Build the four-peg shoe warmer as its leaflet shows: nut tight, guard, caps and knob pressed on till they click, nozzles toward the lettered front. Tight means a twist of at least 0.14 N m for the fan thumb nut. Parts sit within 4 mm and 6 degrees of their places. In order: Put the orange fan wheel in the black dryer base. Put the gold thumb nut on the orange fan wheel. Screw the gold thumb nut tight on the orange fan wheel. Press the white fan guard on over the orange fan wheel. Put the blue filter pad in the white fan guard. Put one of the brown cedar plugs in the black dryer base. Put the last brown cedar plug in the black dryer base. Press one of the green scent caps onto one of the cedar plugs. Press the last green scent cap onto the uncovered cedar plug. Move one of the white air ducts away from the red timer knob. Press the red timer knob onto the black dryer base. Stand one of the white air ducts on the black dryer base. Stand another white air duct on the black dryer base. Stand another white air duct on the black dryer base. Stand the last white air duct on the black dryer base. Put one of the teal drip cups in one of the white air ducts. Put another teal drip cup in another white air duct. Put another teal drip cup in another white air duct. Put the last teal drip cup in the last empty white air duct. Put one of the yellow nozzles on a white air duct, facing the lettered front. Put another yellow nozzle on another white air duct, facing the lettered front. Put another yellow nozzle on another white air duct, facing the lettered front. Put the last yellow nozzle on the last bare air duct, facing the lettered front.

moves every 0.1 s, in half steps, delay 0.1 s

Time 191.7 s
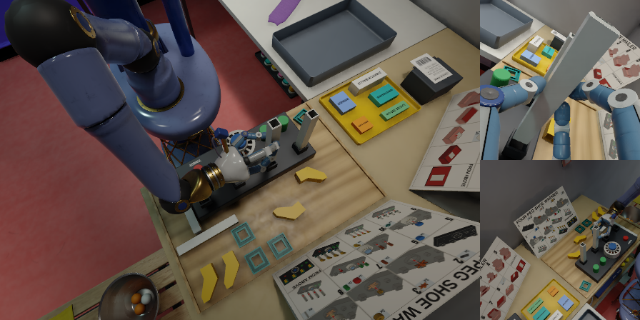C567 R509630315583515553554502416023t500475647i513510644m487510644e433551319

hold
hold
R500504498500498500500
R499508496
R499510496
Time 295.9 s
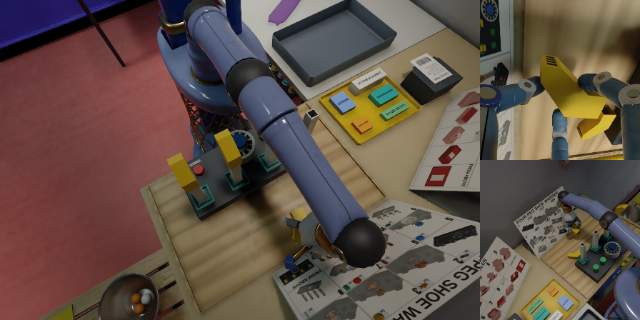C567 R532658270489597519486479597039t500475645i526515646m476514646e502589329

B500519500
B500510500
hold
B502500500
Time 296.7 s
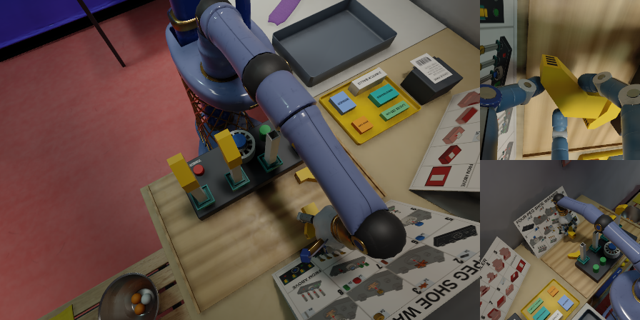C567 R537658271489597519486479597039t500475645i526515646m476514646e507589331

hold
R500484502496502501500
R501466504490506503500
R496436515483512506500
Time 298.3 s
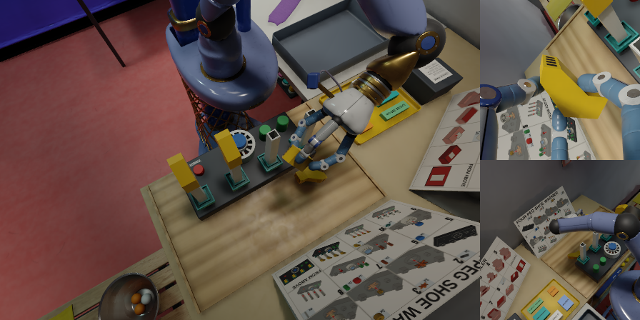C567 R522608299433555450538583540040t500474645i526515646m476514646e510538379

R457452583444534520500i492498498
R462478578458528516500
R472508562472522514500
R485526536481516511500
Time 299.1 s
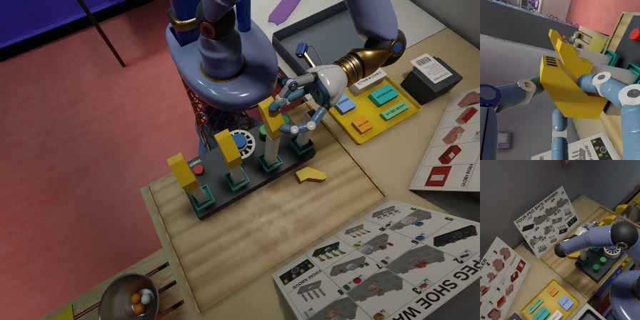C567 R512604319414521454528595490040t500474645i526515646m476514646e516538387

R500500500
hold
hold
hold
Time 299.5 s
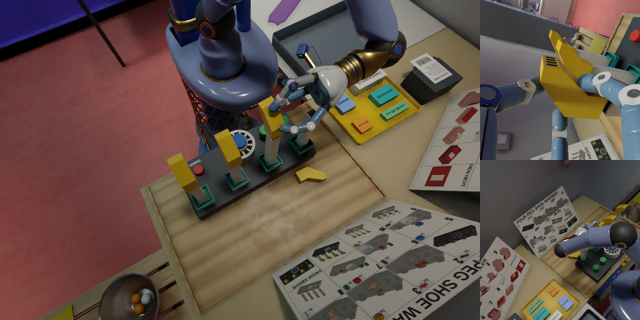C567 R511604319413520454527596490040t500474645i526515646m476514646e516539386

R500502500498500500500t500502500i488496496m509499498
R500508502492500501500i488495496
R500510502490498501500m509499497
R500512500i489496496
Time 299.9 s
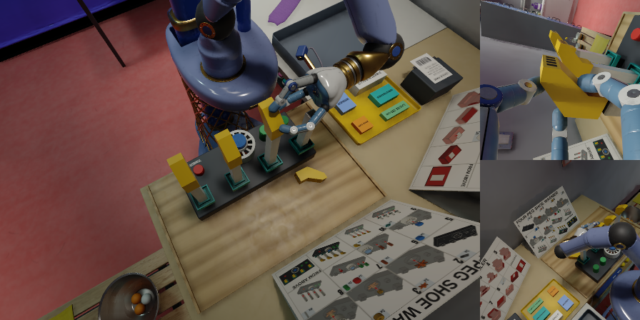C567 R512605319413518453527595487039t500475646i526515646m476514646e517539386

R498512500498500500500
R500510500
R500510500
R498510500
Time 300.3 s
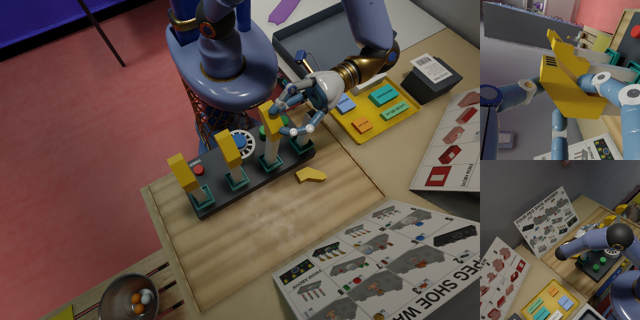C567 R512608319414517453527595485039t500475646i526514646m476514646e519540386

R498510500
R500512500
R500512500i489497497
R500510500500500498500
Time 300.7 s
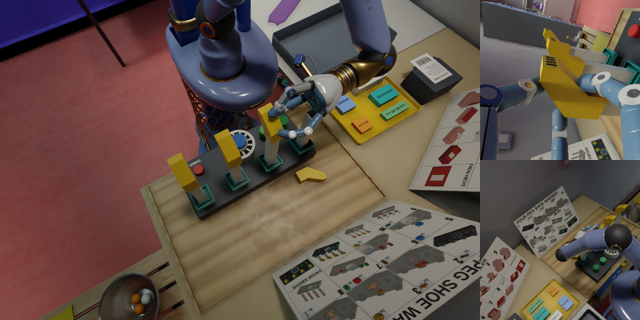C567 R511610319413517453527595485039t500475646i526515646m476514646e520541385

R500510500501500496500
R498510500
R498510498
R500512498502500498500
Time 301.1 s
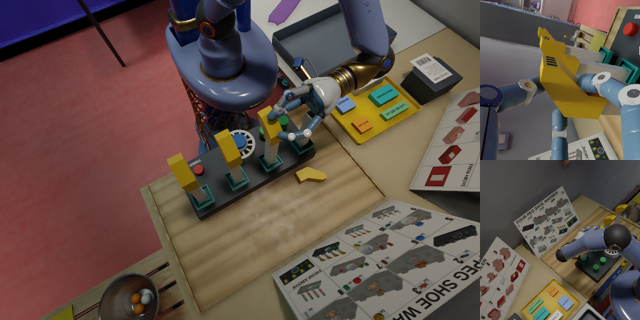C567 R511613319414519453528595485039t500475646i526515646m476514646e520542385

R500510500
R500506500i488497496
R500504500m509501498
R500500500
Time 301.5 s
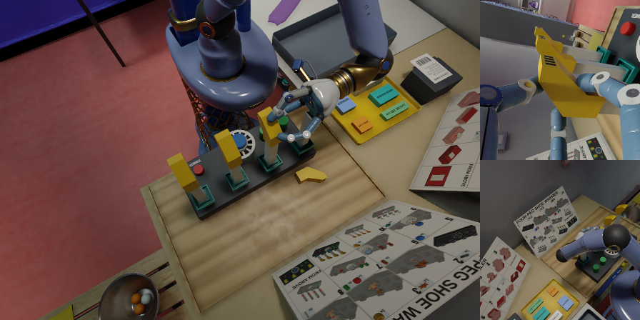C567 R511614319414519453529595486038t500474646i525513646m476512645e521542384

hold
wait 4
Rt500501500i492498498m506500499
Ri497499500m502500500
R502500500t500499500i501500500m500501500
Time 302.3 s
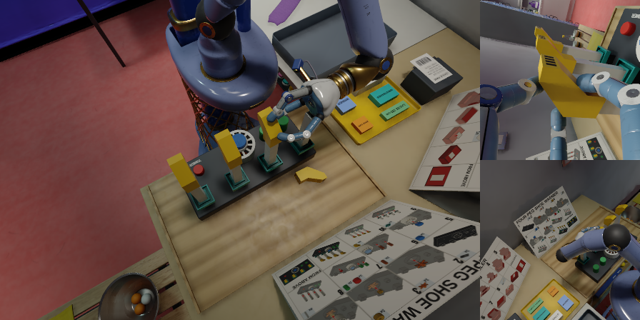C567 R511614319414520453529595486039t500474646i525514646m475512646e521542384

Rt500499500i501501500m499501500
R500500500t500498500i501501500m498502500
Rt500497500i501502500m498502500
Rt500496500i503502500m497502500
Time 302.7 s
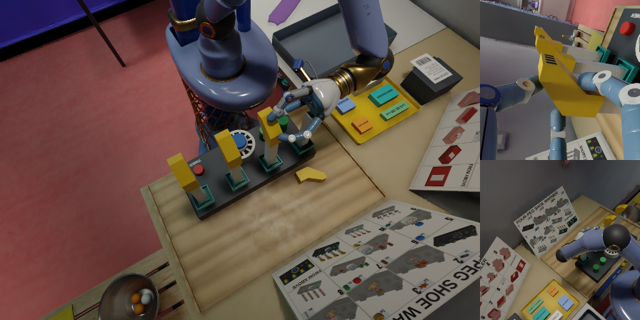C567 R511614319414520453529595486043t500472646i528515647m474513646e521542384

Rt500496500i502502500m498501500
Rt500496500i501501500m499502500
Rm499502500
hold
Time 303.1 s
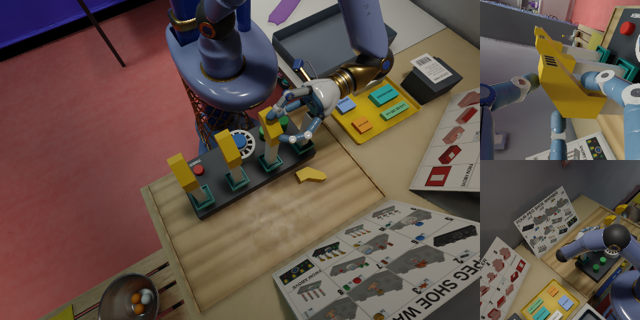C567 R511614319414520453529595486050t500467646i529517647m471515646e521542384

Rm499502501
R502498502
R511492507496504499500
R524484511492508497500
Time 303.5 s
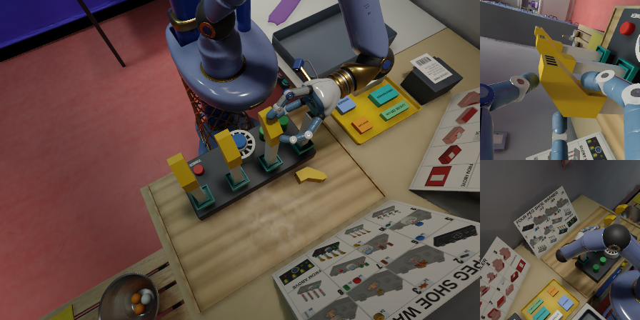C567 R512614319414520453529595486052t500466646i529517647m470517647e521542385

R542472514483516494500
R552462513475522491500t500499500i501501500m499500500
R547460487466526487500
R535466459459528481500
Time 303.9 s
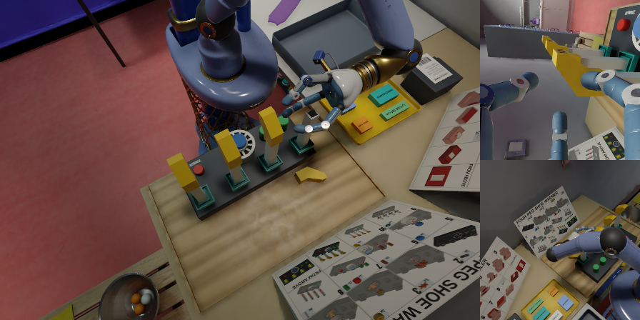C567 R521607322409519462532589468053t500466646i530517647m470517647e524545385

R526490444452530474500
R526518442445530467500
R526540454440532458500
R524554470441534452500
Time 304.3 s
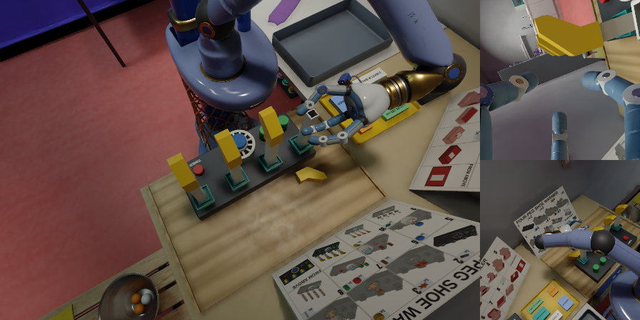C567 R528607311407527475537562431054t500465646i530517647m469517647e531553378

R522556483444540449500
R523554489451546450500
R521550491459554455500
R517546492466560458500
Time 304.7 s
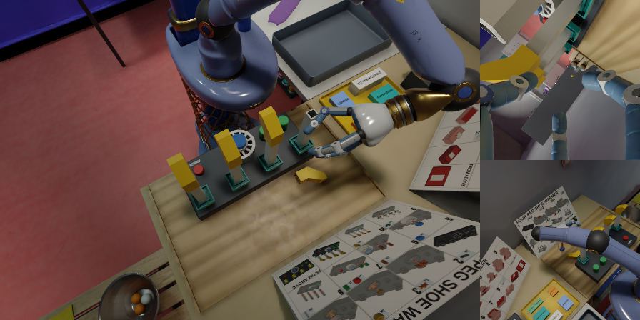C567 R533620308416552488523516404054t500465646i530517647m469517647e533559373

R515546494469566464500
R514546496472570470500
R516546496472572476500
R514546496471576480500
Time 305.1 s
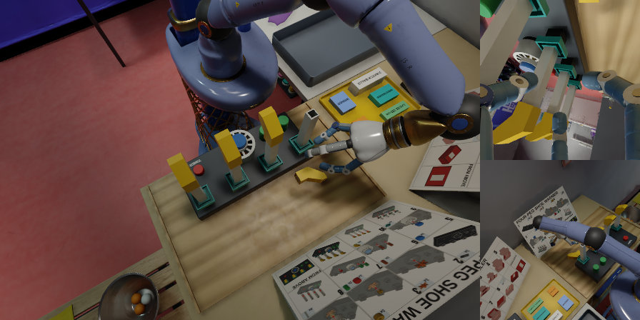C567 R538632308434573515467490406054t500465646i530517647m469517647e532566362

R514550498469578482500
R516556502468578484500
R519566505464578485500
R519576509460574485500
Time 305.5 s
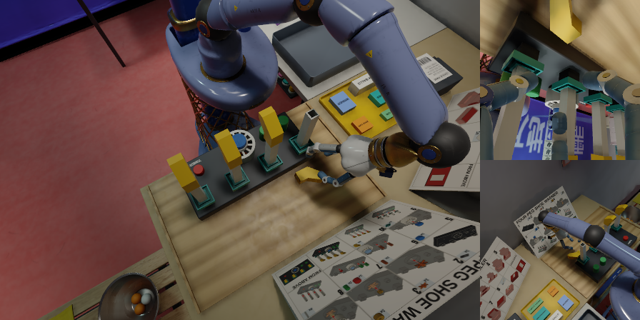C567 R541643308453584527425477438054t500465646i530517647m469517647e531568359

R512582514462564487500
R505580520464550489500
R500562514475532491500
R501538506485516494500
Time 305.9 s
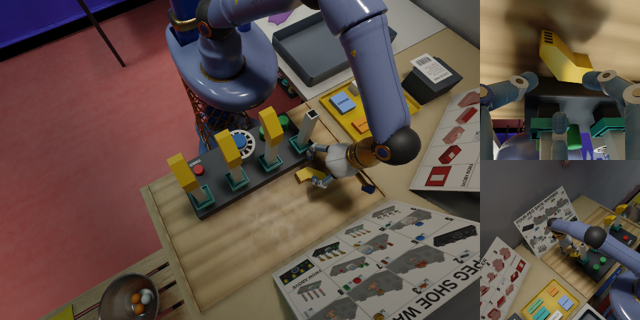C567 R544662311472594518405474485054t500465646i530517647m469517647e532563365

R500518500492506497500
hold
hold
hold
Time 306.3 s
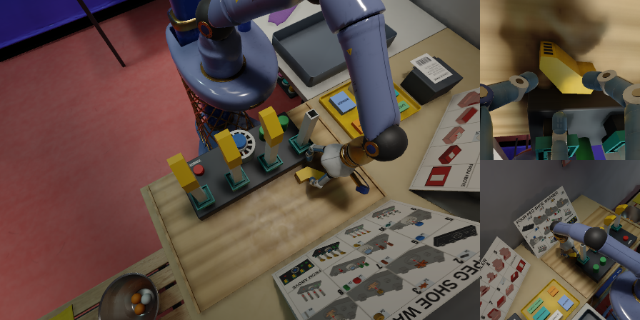C567 R544664311473595516404475489054t500465646i530517647m469517647e532562366

R498508500500500500500
R496518499502502500500
R496528499
R498534498t500502500i497499500m503499500
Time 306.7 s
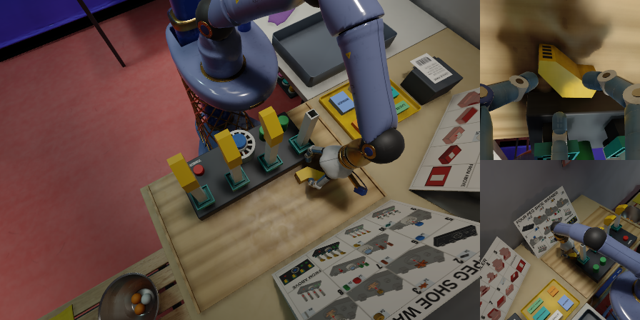C567 R544667311473595517404475490054t500465646i530517647m469517647e532563365

R500528500t500501500i498499499m503499499
R500520500t500505499i493496498m507496498
R500510502t500503500i497498500m503498500
R500504502i497498500m503498500
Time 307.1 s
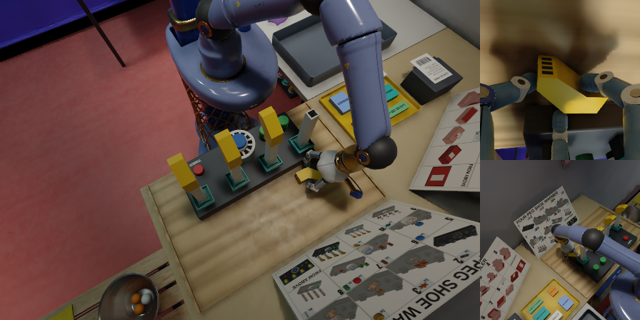C567 R543672311473595517404475490045t500469646i526515646m474515646e534567363

Rt500504499i494496498m506497498
Rt500507498i490494497m509495497
Ri491495497
Rt500507498i489494497m509496497
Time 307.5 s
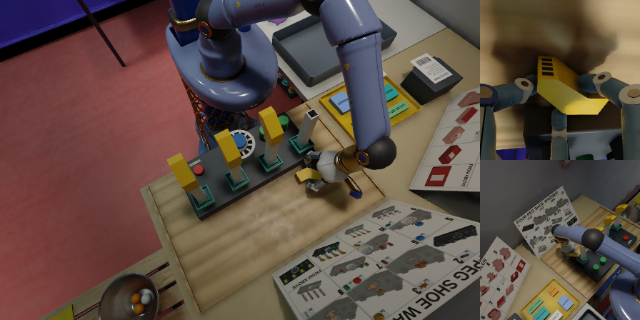C567 R543673311473595517404475490039t500472645i526515646m477512645e534567363

hold
Ri488493496m507499498
hold
R500498500500500502500t500504499i490494497m506501499
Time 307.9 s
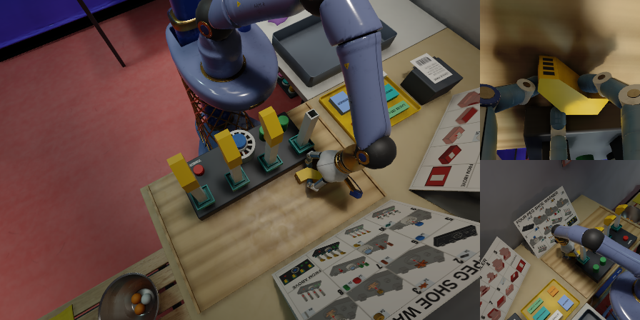C567 R543673311473595517404475490037t500474645i526515646m479510645e534567364

R500486500503496504500t500503499i491494497m505502499
R500468500508490503500t500502499i492494497
R498438498519478505500m504503499
R496414499528464510500t500501500i493495498m503503500
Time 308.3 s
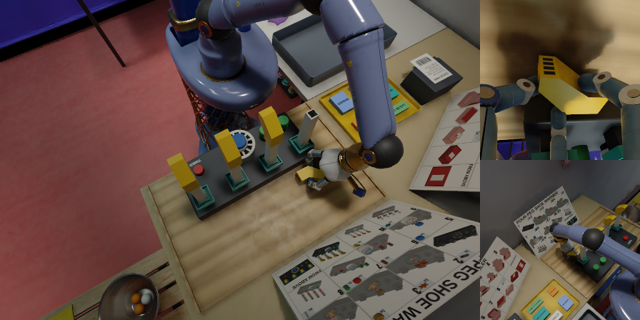C567 R543668311470593519405473483037t500474645i526515646m479510645e533566364

R490408499534446513500
R486410500540430513500i493496498m503500500
R488418504540422511500
R493426505534418509500m502500499
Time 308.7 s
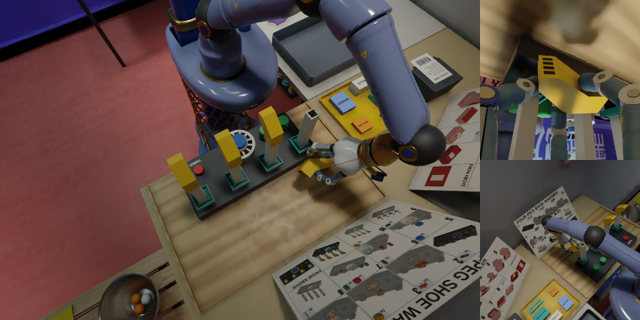C567 R541648311453584525425477438038t500473646i527515647m479510645e531566361

R499432506530418514500
R501438508527420518500m502501499
R503444508524424525500
R503446510523428531500m503502500
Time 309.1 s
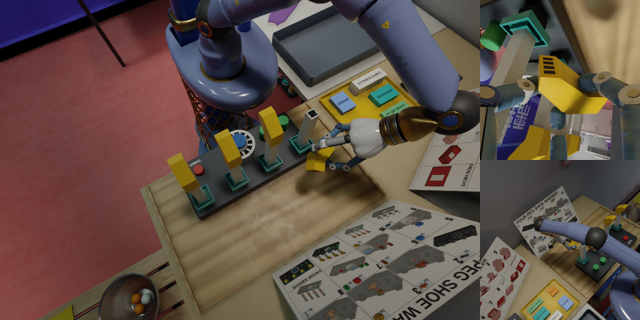C567 R541634312434574508477489403038t500473646i526515647m478510645e532562366

R503448510526432539500
R503450510528438545500
R501452510531444550500
R501454510534446554500
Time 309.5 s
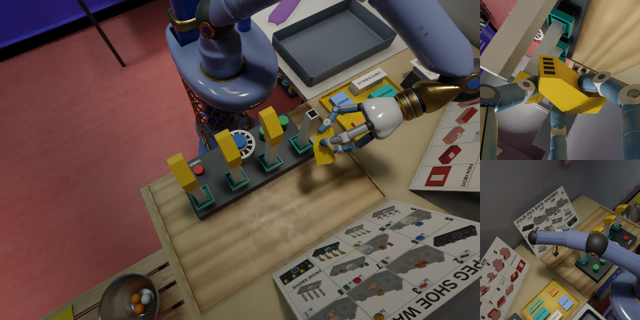C567 R541622313417553484525510404038t500473646i526515647m478510645e535560374

R502452512536450556500
R500450514540454557500
R499446518544454556500
R496442527548454554500i494496498
